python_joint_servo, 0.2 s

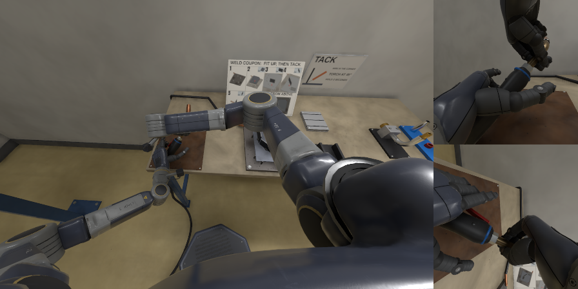R joints 1 79 -95 73 38 -91 48, 560 -16 130, 5 -56 -83, 96 25 -11, 0, tips 16 44 122, 24 50 125, 5 42 120, -11 43 56, -22 42 51. L joints 47 48 -125 88 -56 -58 149, 545 66 52, 67 -43 -61, -74 -31 -60, 71, tips 101 -17 87, 24 -130 110, 4 -78 125, -12 -78 122, -28 -76 109. Torso joints 661. Base. Camera 105 -20 648, 55 -17 -81, -29 -96 0
right.servo_j([0.009, 1.373, -1.650, 1.272, 0.656, -1.583, 0.845])
right.gripper.move(0.000)
right.move_thumb(0.016, 0.044, 0.122)
right.move_index(0.024, 0.050, 0.125)
right.move_middle(0.005, 0.042, 0.120)
right.move_ring(-0.011, 0.043, 0.056)
right.move_little(-0.022, 0.042, 0.051)
left.servo_j([0.826, 0.837, -2.185, 1.540, -0.980, -1.008, 2.604])
left.gripper.move(0.071)
left.move_thumb(0.101, -0.017, 0.087)
left.move_index(0.024, -0.130, 0.110)
left.move_middle(0.004, -0.078, 0.125)
left.move_ring(-0.012, -0.078, 0.122)
left.move_little(-0.028, -0.076, 0.109)
torso.move(0.661)
base.move(0.000, 0.000, 0.000)

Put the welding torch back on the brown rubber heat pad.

right.servo_j([0.013, 1.374, -1.645, 1.277, 0.657, -1.583, 0.847])
right.move_thumb(0.017, 0.066, 0.112)
right.move_index(0.018, 0.030, 0.114)
right.move_middle(0.004, 0.033, 0.114)
right.move_little(-0.021, 0.041, 0.052)
left.servo_j([0.907, 0.869, -2.239, 1.640, -0.974, -1.026, 2.572])
left.move_thumb(0.102, -0.018, 0.085)
left.move_little(-0.029, -0.080, 0.110)
